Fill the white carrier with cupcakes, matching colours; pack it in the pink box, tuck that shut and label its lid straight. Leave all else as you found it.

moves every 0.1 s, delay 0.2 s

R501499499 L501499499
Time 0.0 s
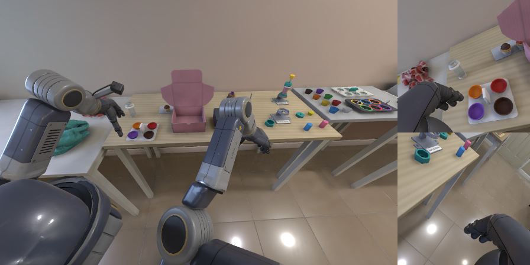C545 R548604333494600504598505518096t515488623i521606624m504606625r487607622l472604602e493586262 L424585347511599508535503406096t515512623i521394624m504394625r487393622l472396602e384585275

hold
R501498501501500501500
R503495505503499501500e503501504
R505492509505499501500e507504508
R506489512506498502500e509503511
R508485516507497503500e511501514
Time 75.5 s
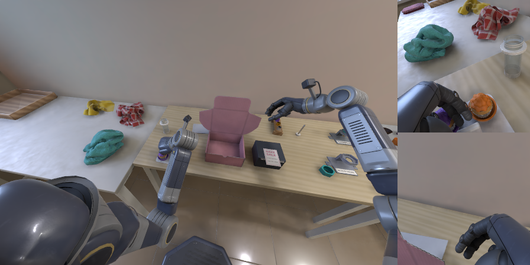C545 R579592368444582510518500598026t515526624i523567625m506567625r490540566l479539559e612582265 L466633355509593536597500477025t515473624i524434625m506433625r490460566l479461559e467634272

hold
Lt500499500
Lt500495500i500504500m500504500
hold
Lt500495500i500504500m500504500
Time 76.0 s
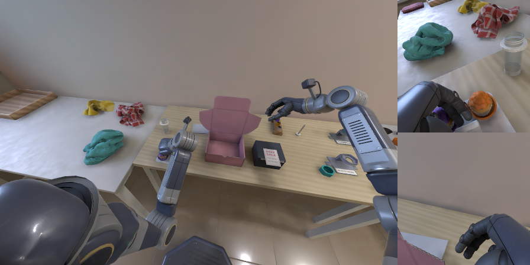C545 R579592368444582510518500598026t515526624i523567625m506567625r490540566l479539559e612582265 L466634355509593536597500477023t515472624i524434625m506434625r490460566l479461559e466634271

Lt500496500i500504500m500504500
Lt500496500i500504500m500504500
Lt500496500i500504500m500504500
Lt500496500i500504500m500505500
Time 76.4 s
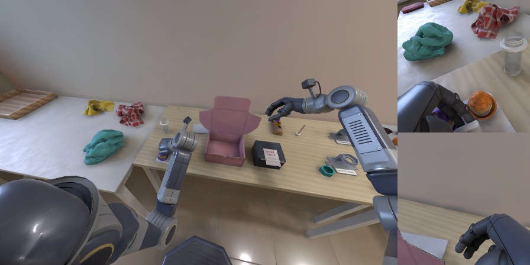C545 R579592368444582510518500598026t515526624i523567625m506567625r490540566l479539559e612582265 L466634355509593536597500477011t515466624i524440625m506439625r490460566l479461559e466634271

Lt500496500i500505500m500505500
Lt500499500i500501500m501500500
Lt501490497i499503499m500503498r500500499l500500499
Lt502482493i498506497m500506496r500500497l501500497
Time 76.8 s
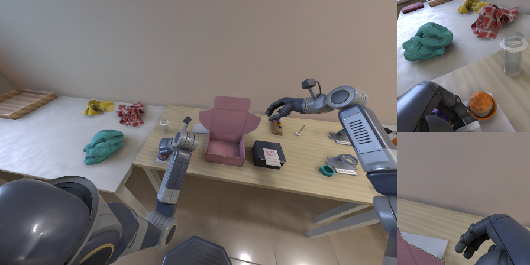C545 R579592368444582510518500598026t515526624i523567625m506567625r490540566l479539559e611582265 L466634355509593536597500477007t515465625i524442626m506442626r490460566l479461559e466634271

Lt502478491i498510496m499509495
L499495499t502480492r500500497l501499497
L499489499t502480492i498511496m499510496r500500497l501500498
L501480499l500500498
L503470499r500500497l500500498
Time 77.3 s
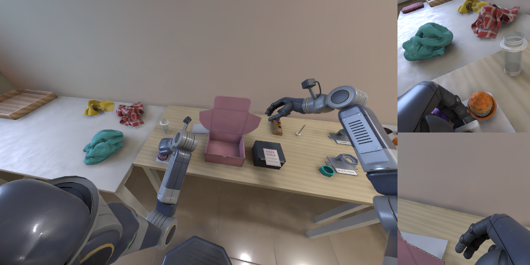C545 R579592368444582510518500598026t515526624i523567625m506567625r490540566l479539559e612582265 L466633355509593536597500477005t515462624i523442625m506442625r490460562l479460556e467634272

L511467500
L520468500r500499497l500499498e527486519
L529472500e536483512
L535476499500499500500e541480505
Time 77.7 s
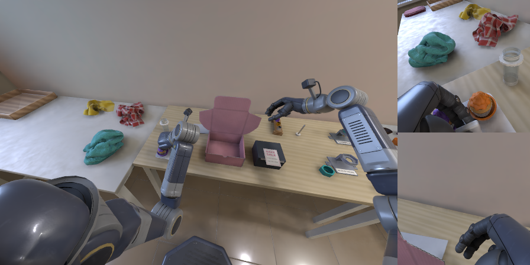C545 R579592368444582510518500598026t515526624i523567625m506567625r490540566l479539559e612582265 L470621355509593536597500477004t515462624i523443625m506443625r490460559l479460554e475629280

L539481499r500499498l500499498e542479498
L541485500500499500500e542478492
L541490500500499500500e540477488
L542494499500499500500i499511496r499498499e536476484
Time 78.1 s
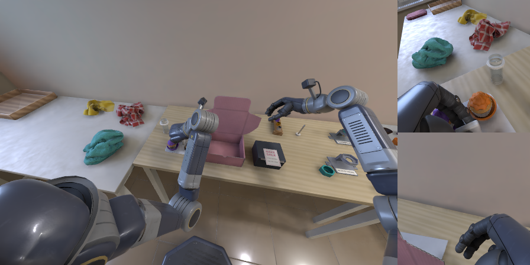C545 R579592368444582510518500598026t515526624i523567625m506567625r490540566l479539559e611582265 L485611355508593536598500478004t515462624i523443625m506443625r490459557l478459552e494620280

L543498499501499500500e533475482
L542500500e531473482
L542502500500499500500e529471483
L543502499e523473490
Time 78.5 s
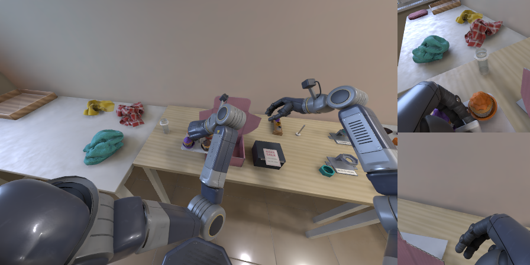C545 R579592368444582510518500598026t515526624i523567625m506567625r490540566l479539559e611582265 L505609356507593537598500480004t515462624i524443625m506443625r490457556l478458551e508609272

L541503499500499499500e515479498
L539504499e510482504
L531504499e507485505
L520502499
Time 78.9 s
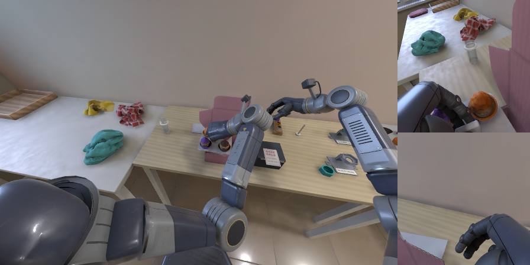C545 R579592368444582510518500598026t515526624i523567625m506567625r490540566l479539559e611582265 L524611356507593536598500481004t515462624i524443625m506443625r490457556l478458551e516599270

L510501500
hold
L499499499
hold
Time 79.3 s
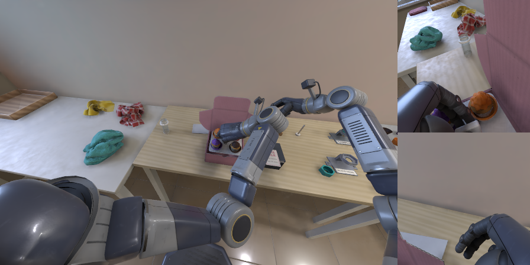C545 R579592368444582510518500598026t515526624i523567625m506567625r490540566l479539559e611582265 L532613356507593536598500481004t515462624i524443625m506443625r490457556l478458551e517597271

hold
hold
L498499499500499500500
hold
L498498500
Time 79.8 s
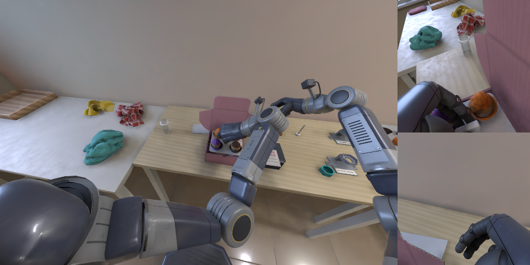C545 R579592368444582510518500598026t515526624i523567625m506567625r490540566l479539559e611582265 L532613356507593536598500481004t515462624i524443625m506443625r490457556l478458551e517597270

hold
L498499499
hold
L499500500
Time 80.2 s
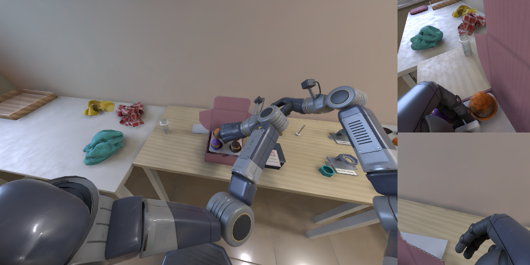C545 R579592368444582510518500598026t515526624i523567625m506567625r490540566l479539559e611582265 L532613356507593536598500482004t515462624i524443625m506443625r490457556l478458551e517597271

L499503502500499502500
L499508504499498503500
L499515503m499511495
L499520501
L499522499
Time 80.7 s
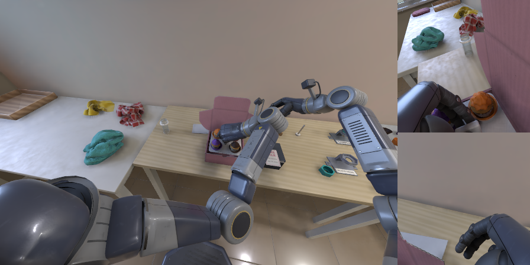C545 R579592368444582510518500598026t515526624i523567625m506567625r490540566l479539559e611582265 L532615357503593536599503484004t515462624i524443625m506443625r490457556l478458551e517597272

L499522499
L499520499
L498518500
L498515500
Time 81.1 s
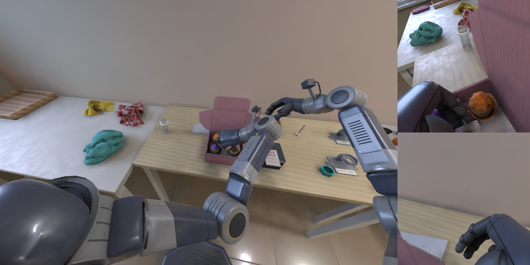C545 R579592368444582510518500598026t515526624i523567625m506567625r490540566l479539559e611582265 L532626357503593536599503484004t515462624i524443625m505443625r490457556l478458551e514601272

L498513499
L499510499
L499507500
hold
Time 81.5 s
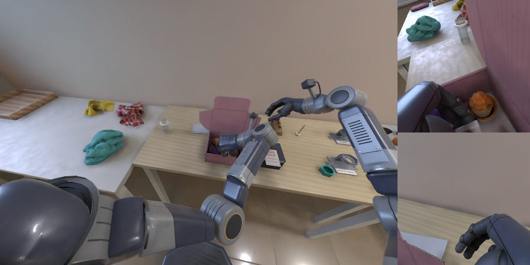C545 R579592368444582510518500598026t515526624i523567625m506567625r490540566l479539559e611582265 L532633357503593536599503484004t515462624i524443625m505443625r490457556l478458551e513603272

L499500499
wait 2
Lt502486495i498508497m500507496
Lt500496499i499502499m500502499
Lt500501500i500499500m500499500
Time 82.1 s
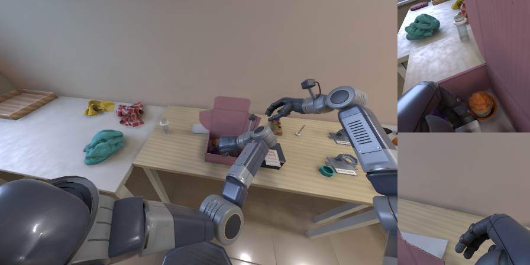C545 R579592368444582510518500598026t515526624i523567625m506567625r490540566l479539559e611582265 L532634358504593536599502484007t515464624i524442625m506442625r490457556l478458551e513603272

Lt500502500i500498500m500498500
Lt500503500i500497500m500497500
Lt500504500i500496500m500496500
Lt500509500i500492500m500492500r500501502l500501501
Lt500507500r500502506l501502505
Li500496500r500502504l500501504
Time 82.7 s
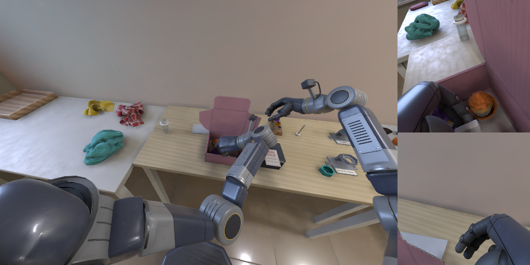C545 R579592368444582510518500598026t515526624i523567625m506567625r490540566l479539559e611582265 L532634357504593536599502484017t515469624i524437625m506437625r490457556l478459551e513603272

Lr500503504l500501503
L499498499m501500500r500501505l501502503
L499493499
L498485500l501501502e505493500
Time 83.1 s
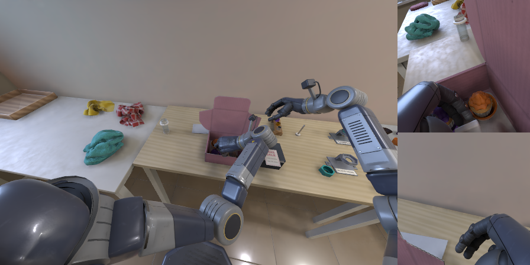C545 R579592368444582510518500598026t515526624i523567625m506567625r490540566l479539559e611582265 L532634357504593536599502484025t515473624i524433625m506433625r490461562l478461556e513603272

L496475500500502500500r500500502l500500501
L493468501500505499500r500500501l500499501
L485472504501510498500
L479481506502515498500l501499501
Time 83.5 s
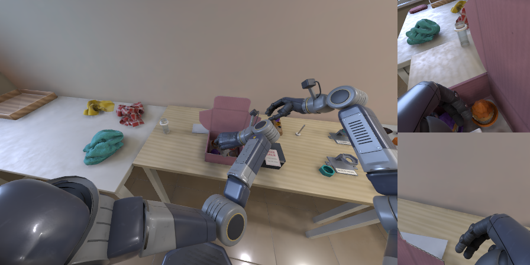C545 R579592368443582510518500598026t515526624i523567625m506567625r490540566l479539559e611582265 L531624358505593535598502480025t515473624i524433625m507433625r490460566l478462558e515601271

L476487508502517498500
L475489508501517497500l500500501
L475490507501517497500
L476489506502517498500e492510497
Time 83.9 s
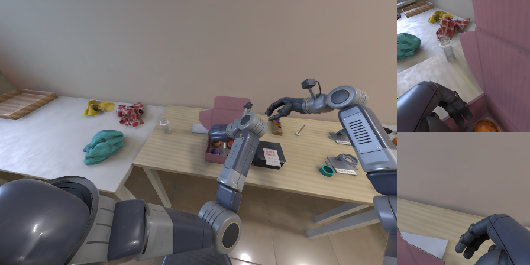C545 R579592368444582510518500598026t515526624i523567625m506567625r490540566l479539559e611582265 L522617361518592534590499457025t515473624i524433625m507433625r490460566l479461559e511608268

L476489506502518498500e494507499
L476488506502518497500
L476488505502517497500
L477487505502517498500
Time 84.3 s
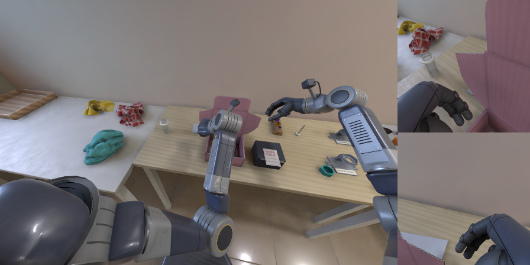C545 R579592368444582510518500598026t515526624i523567625m506567625r490540566l479539559e611582265 L512612364531590530575497434025t515473624i524433625m507433625r490460566l478461559e507612268

L477487505501518498500
L477486505501518497500
L478486505502517497500
L480486506502517498500
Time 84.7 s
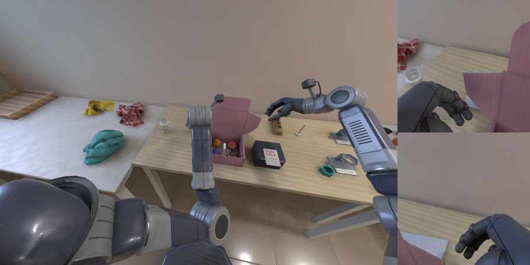C545 R579592368444582510518500598026t515526624i523567625m506567625r490540566l479539559e611582265 L503606366541588522555495416025t515473624i524433625m507433625r490460566l478461559e506611274

L482487507501518498500
L483488509501518497500
L486488511502517497500
L488488513502517497500
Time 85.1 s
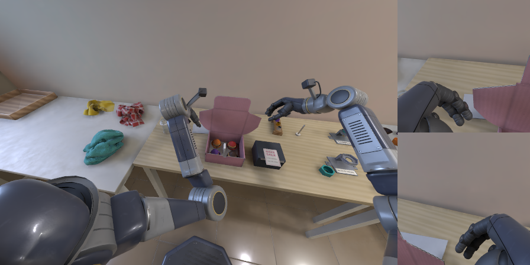C545 R579592368444582510518500598026t515526624i523567625m506567625r490540566l479539559e611582265 L496600370549586512530496405025t515473624i524433625m507433625r490460566l478461559e505606287

L491489516502518497500
L494490518502518497500
L498490520501517497500e488478530
L500491521501516497500e488478527
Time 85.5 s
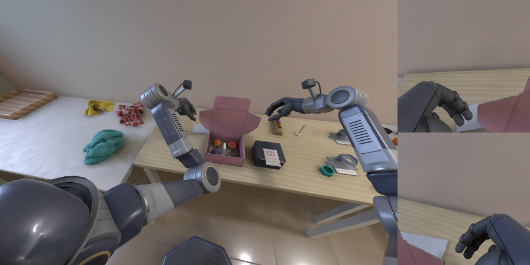C545 R579592368444582510518500598026t515526624i523567625m506567625r490540566l479539559e611582265 L492596376555584500503498400025t515473624i524433625m507433625r490460566l478461559e500599301

L501493517502513498500
L500495512502508499500
L500497505501504499500
hold
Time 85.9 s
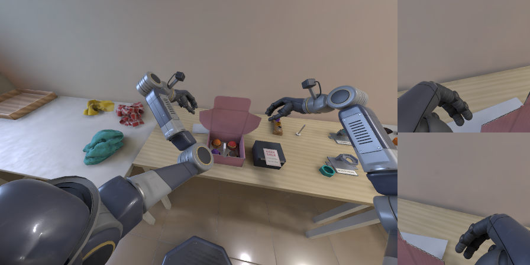C545 R579592368444582510518500598026t515526624i523567625m506567625r490540566l479539559e612582265 L493593384556582490483500401025t515473624i524433625m507433625r490460566l478461560e495591310

hold
hold
hold
hold
L500500499
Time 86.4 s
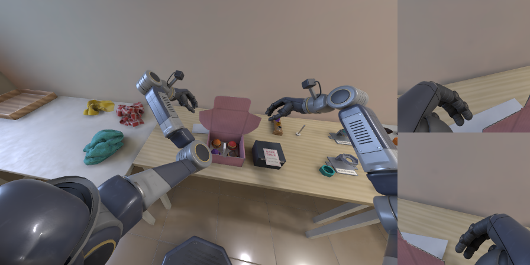C545 R579592368444582510518500598026t515526624i523567625m506567625r490540566l479539559e612582265 L493592384556582490482500402025t515473624i524433625m507433625r490460566l478461560e495591311

hold
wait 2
Le494506501
Le484515503
Le478521503
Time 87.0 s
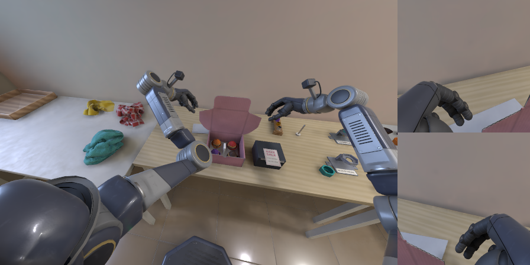C545 R579592368444582510518500598026t515526624i523567625m506567625r490540566l479539559e611582265 L493592384556582490482500402025t515473624i524433625m507433625r490460566l478461560e494592310

Le475520504
Le474518503
L499499499e474516503
Le473515503
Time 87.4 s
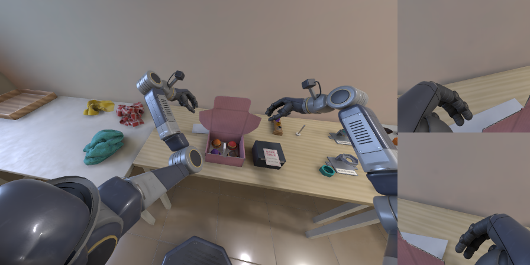C545 R579592368444582510518500598026t515526624i523567625m506567625r490540566l479539559e612582265 L493593384556582490482500402025t515473624i524433625m507433625r490460566l478461559e484601312

Le473513503
Le473511502
Le479507501
hold
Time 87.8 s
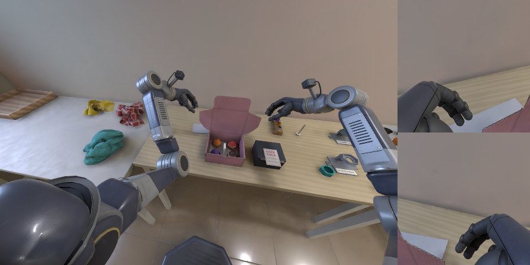C545 R579592368444582510518500598026t515526624i523567625m506567625r490540566l479539559e612582265 L493592384556582490482500402025t515473624i524433625m507433625r490460566l478461560e472607313

hold
R496502500 L503501499
R492504502 L507504498
R487507503 L512506497
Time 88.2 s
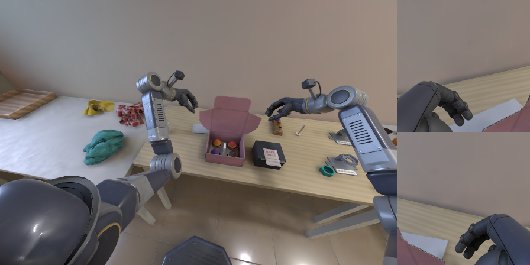C545 R579592368444582510518500598026t515526624i523567625m506567625r490540566l479539559e611582265 L493593384556582490482500402025t515473624i524433625m507433625r490460566l478461560e470608313

R483508504 L515507497
R482508503 L517507496
R483507502 L516506496
R485505502 L513505496
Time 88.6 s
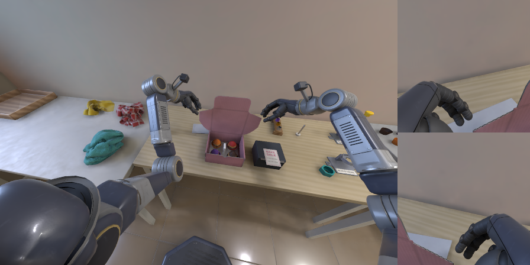C545 R573595370444582510518500598026t515526624i523567625m506567625r490540566l479539559e609584267 L499596383556582490482500402025t515473624i524433625m507433625r490460566l478461560e472610310

R489504501 L508503497
L504502498
R498500499
hold
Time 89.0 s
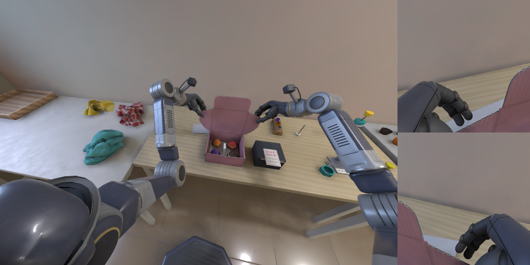C545 R568598371444582510518500598026t515526624i523567625m506567625r490540566l479539559e608585268 L504598382556582490482500402025t515473624i524433625m507433625r490460566l478461560e474612308

hold
Rt500504500i500496500m500496500 Lt500495500i500505500m500505500
hold
Rt500504500i500496500m500496500 Lt500495500i500505500m500505500
Rt500503500i500496500m500496500 Lt500495500i500505500m500505500
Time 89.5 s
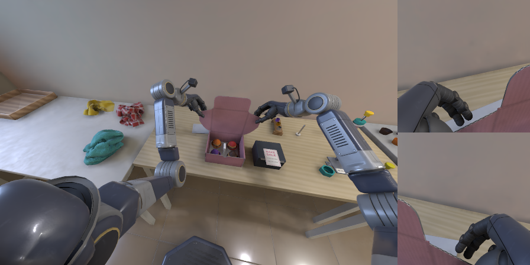C545 R568598371444582510518500598022t515528624i523565625m506565625r490540566l479539559e608585268 L504598382556582490482500402021t515471624i524435625m507435625r490460566l478461560e474612308

Rt500503500i500496500m500496500 Lt500496500i500505500m500505500
Rt500503500i500495500m500496500 Lt500496500i500505500m500505500
Rt500503500i500495500m500496500 Lt500495500i500506500m500505500
Rt500503500i500495500m500496500 Lt500495500i500506500m500505500
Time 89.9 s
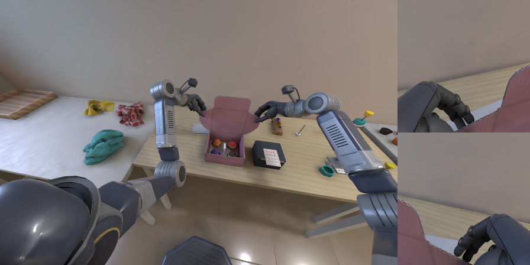C545 R568598371444582510518500598013t515532624i523560625m506560625r490540566l479539559e608585268 L504598382556582490482500402009t515466624i524442626m507441625r490460566l478461560e474612308

Rt500503500i500495500m500496500 Lt500495500i500506500m500506500
Rt500504500i500495500m500496500 Lt500495500
Ri500496500m500495500 Lt500495498i499503498m499502498
Rt499504500i500497500 Lt501489495i498505497m499504497r500499498l501499498
